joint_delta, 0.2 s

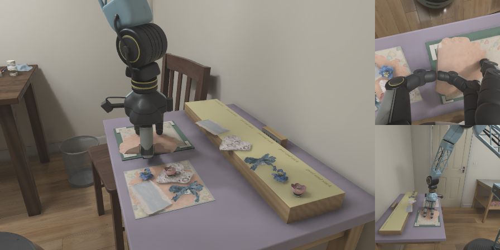R joints -8 49 -14 110 38 28 -127, 672 -10 12, 0 11 -99, -1 99 11, 0, tips 0 -13 157, 30 104 172, 0 6 159, -30 102 173. Torso joints 558. Base. Camera 708 -638 373, 10 90 -42, 99 -10 1

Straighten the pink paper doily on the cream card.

R484500483501503502502500t500505497i500493503m500490495r500496502 T499 B500500500
